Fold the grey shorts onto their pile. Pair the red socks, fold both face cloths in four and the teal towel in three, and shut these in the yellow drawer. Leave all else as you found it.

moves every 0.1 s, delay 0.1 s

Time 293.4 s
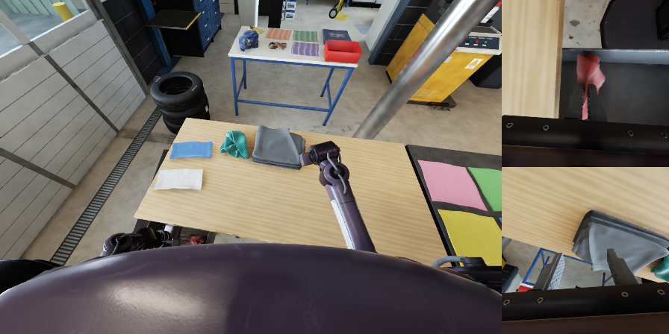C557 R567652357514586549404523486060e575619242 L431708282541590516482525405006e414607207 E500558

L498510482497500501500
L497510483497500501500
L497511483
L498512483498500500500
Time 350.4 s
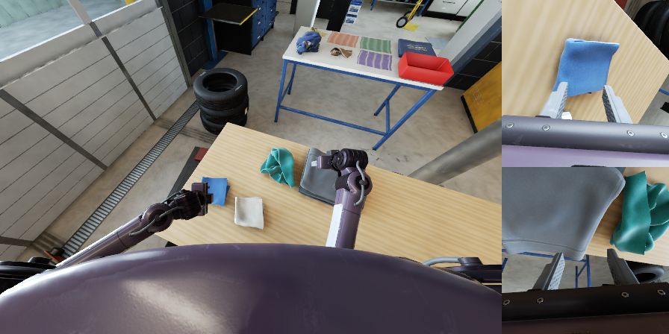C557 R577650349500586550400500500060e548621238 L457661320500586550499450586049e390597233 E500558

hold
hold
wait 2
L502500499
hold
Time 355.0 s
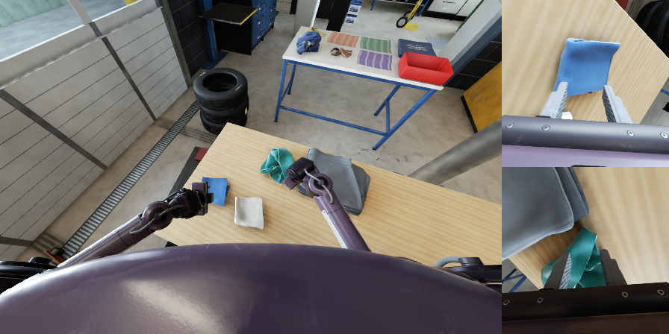C557 R550671340511594532436531430037e579619240 L457661320500587550500450587049e391598233 E500558

R501511497499486494500
R501512497498486494497
R501514497497485494500
R501517498498486494500
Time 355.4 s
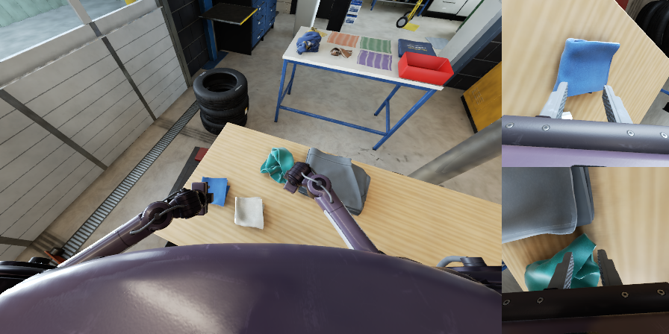C557 R550676339513594531454534418034e584617243 L457661320500587550500450587049e391598233 E500558

R501519498499491496500
R501517499499496498500
R500510498
R501502499
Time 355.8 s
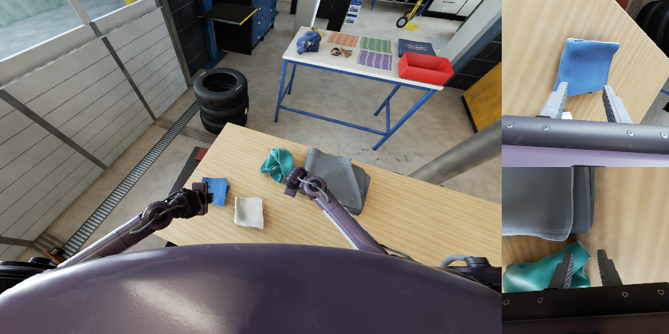C557 R550684339514594531463534414034e587615246 L457661320500587550500450587049e391598233 E500558

hold
hold
hold
R500500499
R500501499
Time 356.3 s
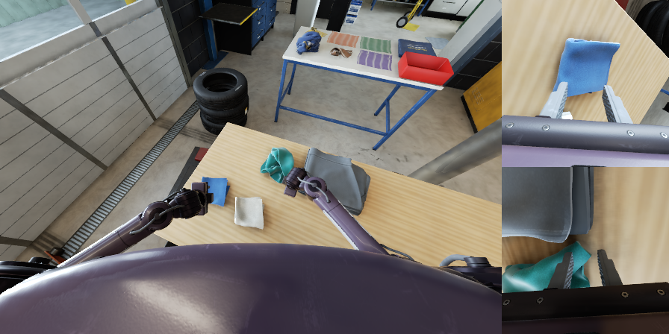C557 R550684339514594531463534414034e587615245 L457661320500587550500450587049e391598233 E500558

R500502499
R500502500
R501502500
R500502499
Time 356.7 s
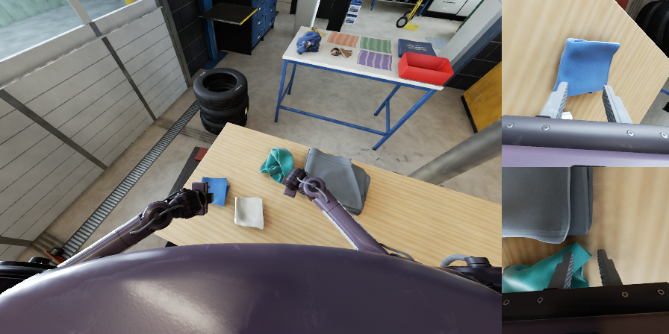C557 R550685339514594531463534414034e587615246 L457661320500587550500450587049e391598233 E500558

R500502499
R500501499501500500494
R501502500
R502502501500500500489
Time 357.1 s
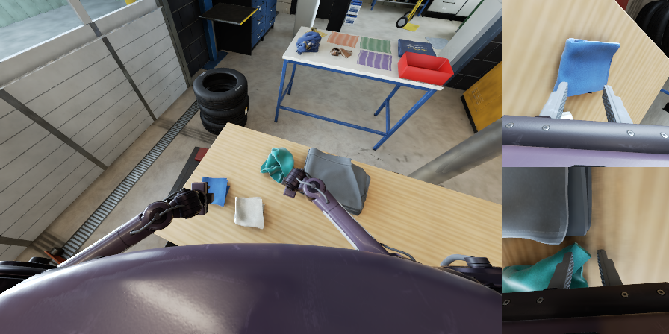C557 R550686339514594531463534414024e588615247 L457661320500587550500450587049e391598234 E500558

R502503502
R501501502500500500495
R502502502
R502501502500500500495
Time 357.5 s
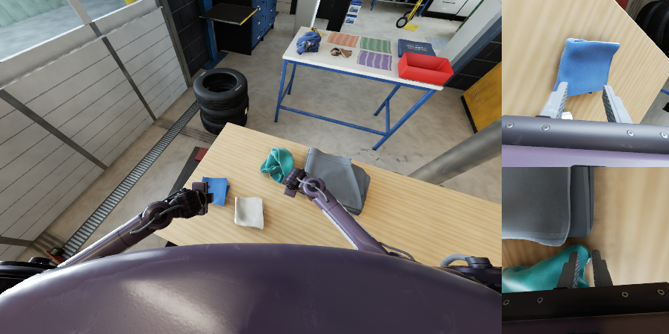C557 R551686340514594531463534414018e587615247 L457661320500587550500450587049e391598234 E500558

R502502503
R502501503501500500493
R503502506501500500493
R503503505
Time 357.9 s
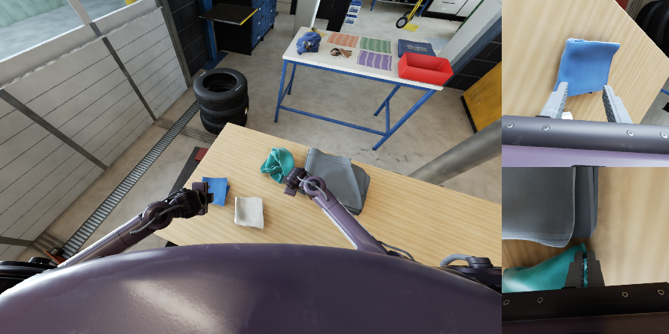C557 R551686342514594531463534414005e587615248 L457661320500587550500450587049e391598234 E500558

R502503502
R501502500
hold
hold
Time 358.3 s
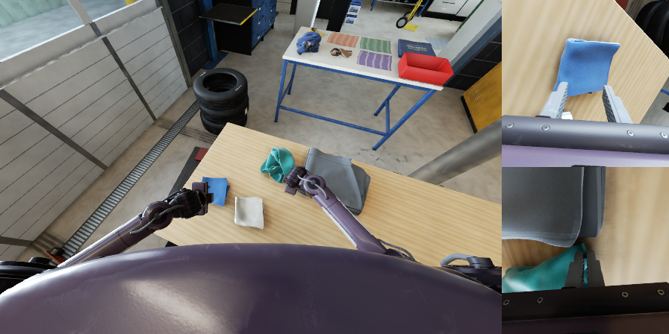C557 R552686343514594531463534414005e587615249 L457661320500587550500450587049e391598234 E500558

R501502499
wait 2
R500492501502499500500
R498483503504498499500
R497472506505497498500
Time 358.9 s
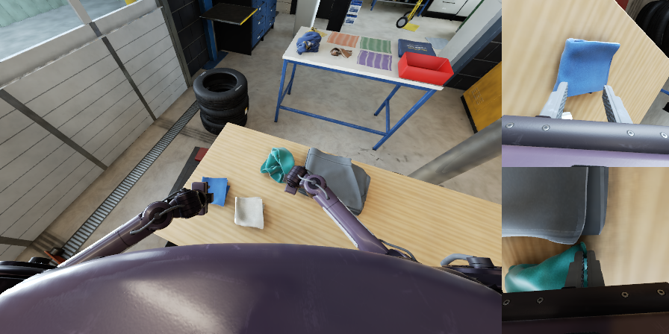C557 R551683344514593534464537414005e588614248 L457661320500587550500450587049e391598233 E500558

R495463507507496497500
R495459508508496497500
R495458509508495497500
R494458511510494497500
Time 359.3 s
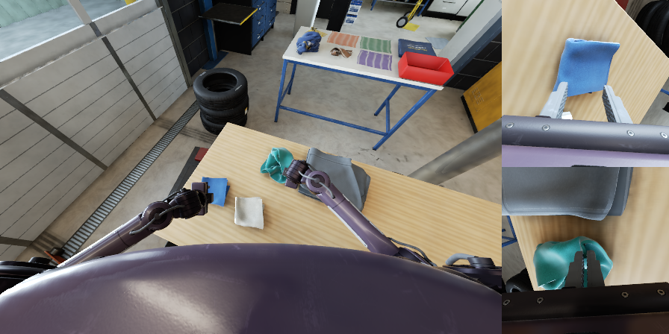C557 R549663348515587548473550418004e593612250 L457661320500587550500450587049e391598233 E500558

R494459512513494497500
R494459512514493498500
R493458512514493498495
R493458512514493497500
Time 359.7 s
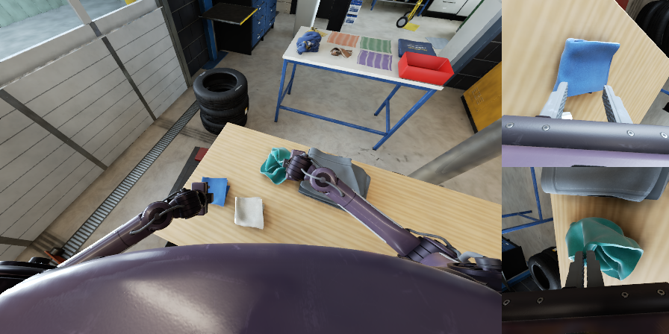C557 R546647353513576564482565426004e604603256 L457661320500587550500450587049e391598233 E500558

R493458512514493497500
R494457510513492498500
R495457508513492498500
R496457507515493498500
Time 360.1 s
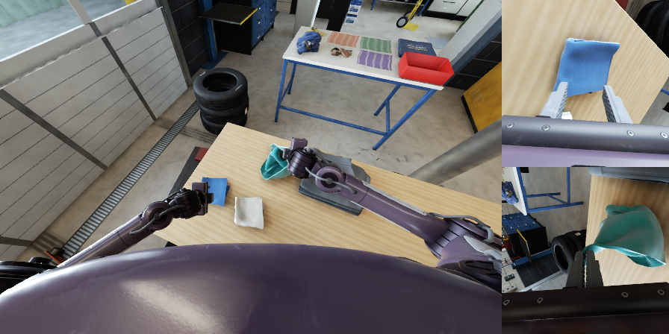C557 R543628358508561579493580440003e614590263 L457661320500587550500450587049e391598233 E500558

R497456506515494499500
R498456505515494500500
R497456504515494500500
R498455504516495500500
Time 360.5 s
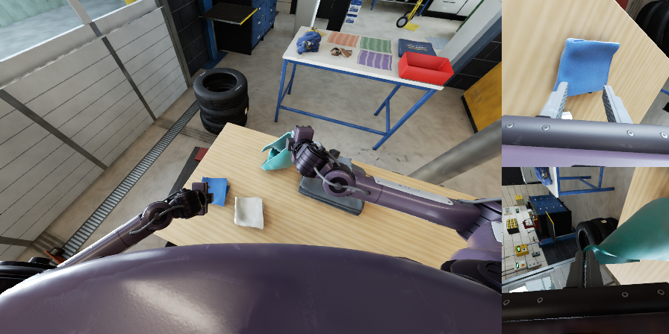C557 R542607361499538592499592462003e619577268 L457661320500587550500450587049e391598233 E500558

R498454503516495500500
R498454502515494500500
R498455501515494500500
R500455500514496500500
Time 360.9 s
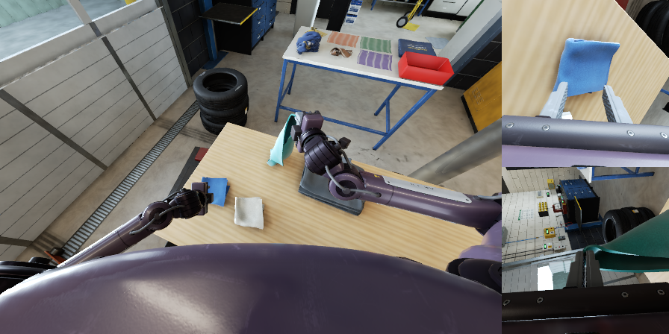C557 R541589362492519598501598481003e622572267 L457661320500587550500450587049e391598233 E500558

R500455498512498501500
R500456497511499501500
R501457496511499501500e504490499
R501465496509498501500
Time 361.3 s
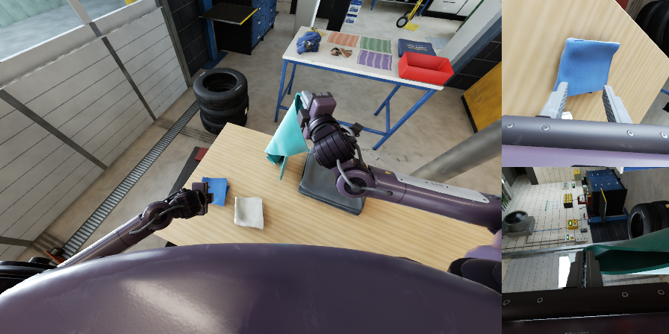C557 R541570361489503599500600497003e624568267 L457661320500587550500450587049e391598233 E500558

R501475496506499501500
R501487497
R501496499502500500500
hold
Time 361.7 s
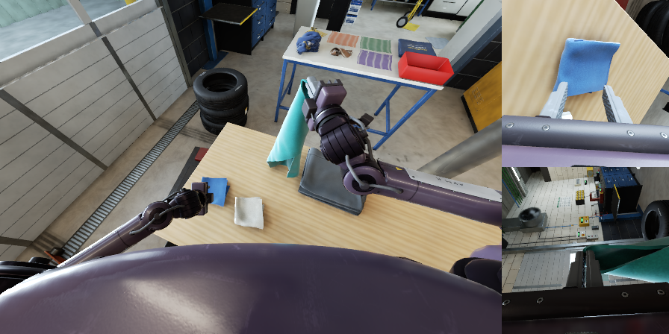C557 R542563361488497599499600503003e624567266 L457661320500587550500450587049e391598233 E500558

hold
R499499498
hold
hold
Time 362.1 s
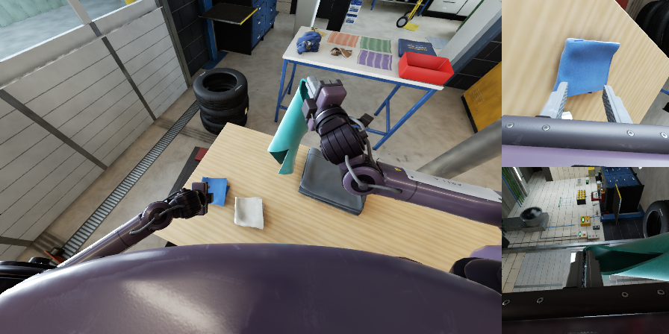C557 R542563361488497599500600503003e624567266 L457661320500587550500450587049e391598233 E500558

hold
hold
hold
hold
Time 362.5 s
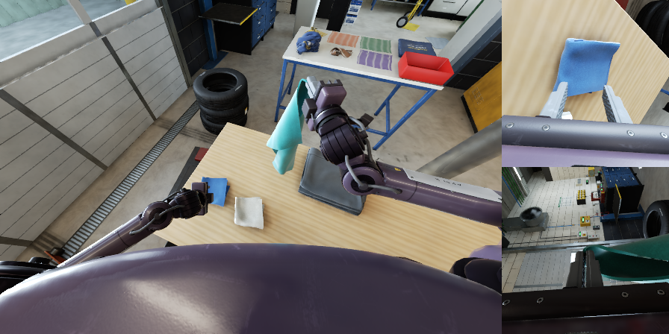C557 R542563361488497599500600503003e624567266 L457661320500587550500450587049e391598233 E500558

hold
hold
hold
hold
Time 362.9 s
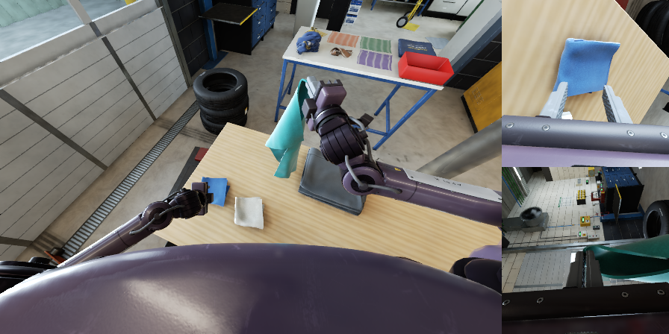C557 R542563361488497599500600503003e624567266 L457661320500587550500450587049e391598233 E500558

hold
hold
hold
hold
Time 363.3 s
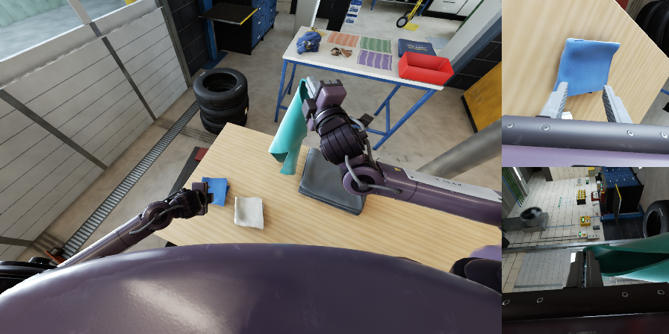C557 R542563361488497599500600503003e624567266 L457661320500587550500450587049e391598233 E500558

hold
hold
hold
hold
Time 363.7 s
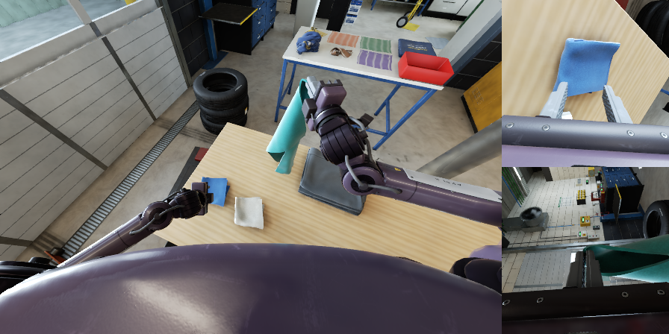C557 R542563361488497599500600503003e624567266 L457661320500587550500450587049e391598233 E500558

hold
hold
hold
hold
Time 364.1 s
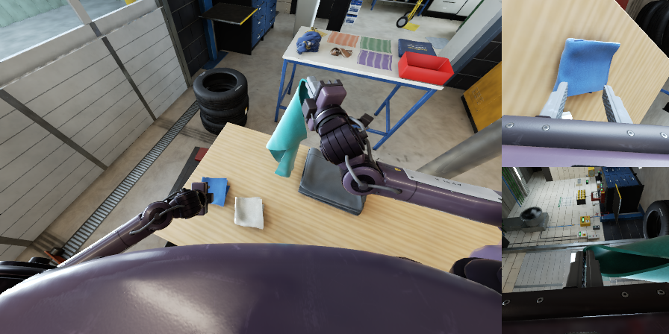C557 R542563361488497599500600503003e624567266 L457661320500587550500450587049e391598233 E500558

hold
hold
hold
hold
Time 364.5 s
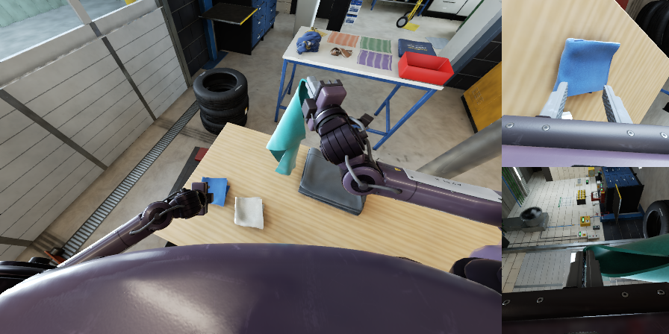C557 R542563361488497599500600503003e624567266 L457661320500587550500450587049e391598233 E500558

hold
hold
hold
hold
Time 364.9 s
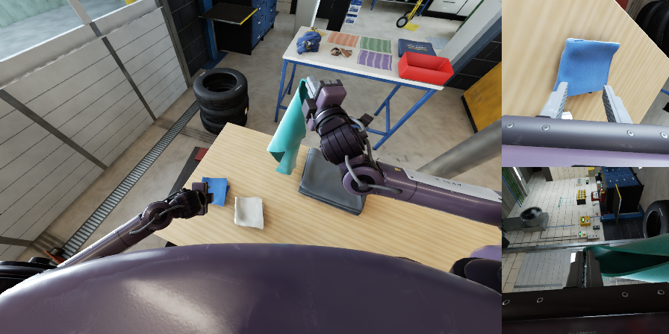C557 R542563361488497599500600503003e624567266 L457661320500587550500450587049e391598233 E500558

hold
hold
hold
hold
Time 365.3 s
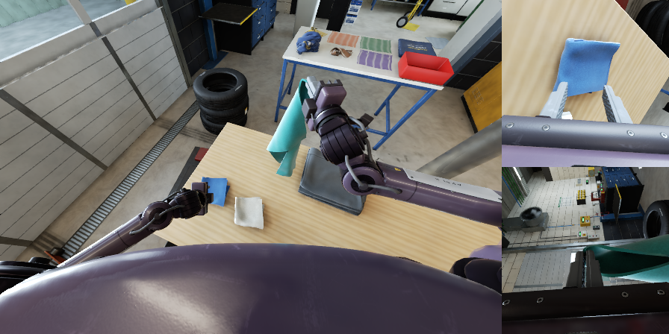C557 R542563361488497599500600503003e624567266 L457661320500587550500450587049e391598233 E500558

hold
hold
hold
hold
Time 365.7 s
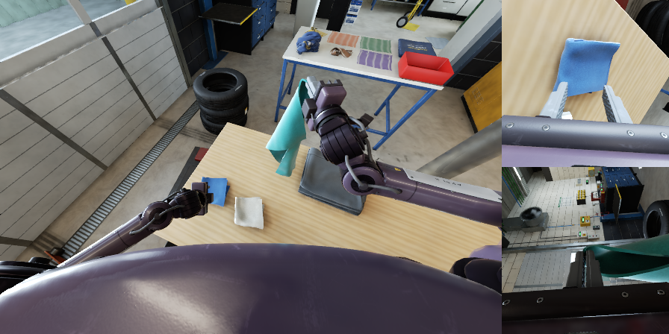C557 R542563361488497599500600503003e624567266 L457661320500587550500450587049e391598233 E500558

hold
hold
hold
hold
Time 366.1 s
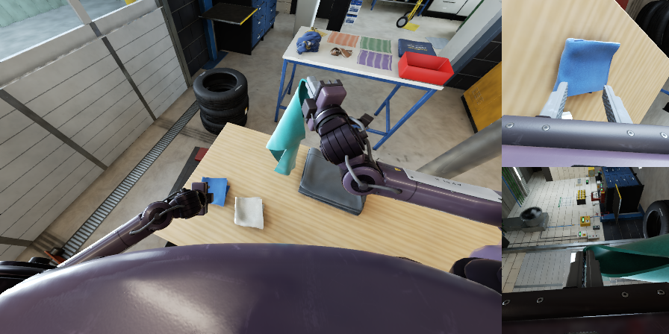C557 R542563361488497599500600503003e624567266 L457661320500587550500450587049e391598233 E500558

hold
hold
hold
hold
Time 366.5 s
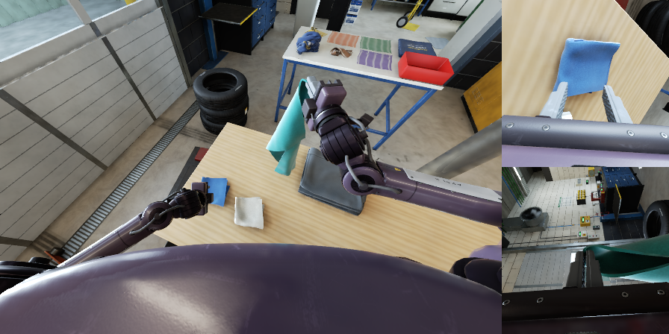C557 R542563361488497599500600503003e624567266 L457661320500587550500450587049e391598233 E500558

hold
hold
hold
hold
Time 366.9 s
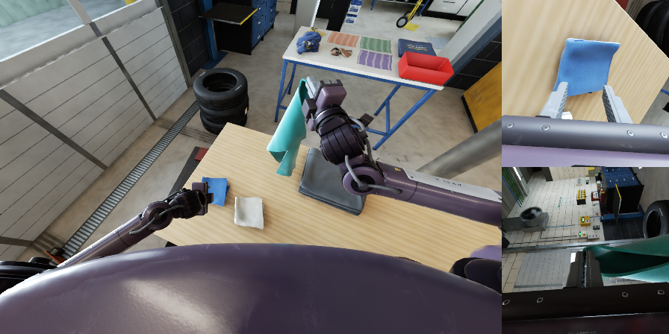C557 R542563361488497599500600503003e624567266 L457661320500587550500450587049e391598233 E500558

hold
hold
hold
hold
hold
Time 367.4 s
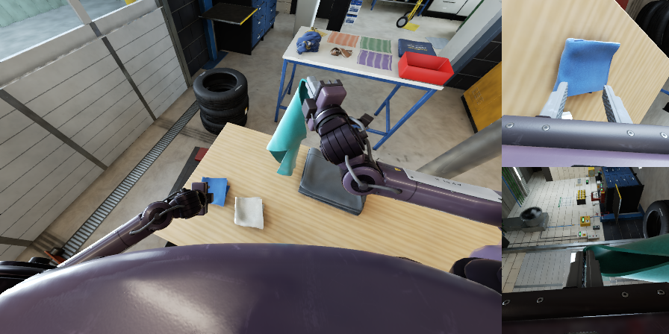C557 R542563361488497599500600503003e624567266 L457661320500587550500450587049e391598233 E500558

hold
hold
hold
hold
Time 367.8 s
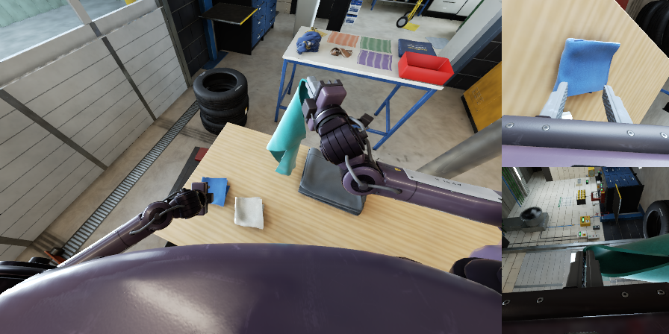C557 R542563361488497599500600503003e624567266 L457661320500587550500450587049e391598233 E500558

hold
hold
hold
hold
R500496499e500495500 L500496499e502498500
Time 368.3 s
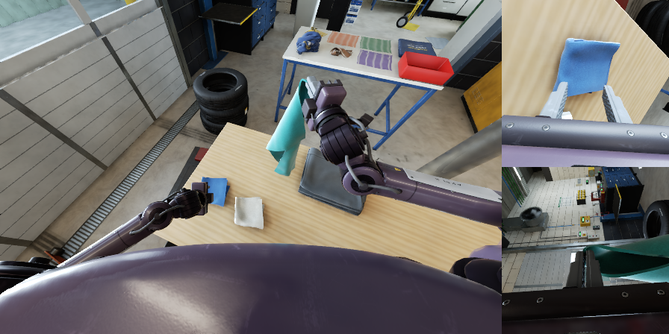C557 R542563361488497599500600503003e624567266 L457661320500587550500450587049e391598233 E500558

R500488499e500488500 L500489499e502491500
R500481498e500481500 L500481499e502484500
R500476498e501478500 L500476498e502482499
R500475498e501478500 L500475498e503483498
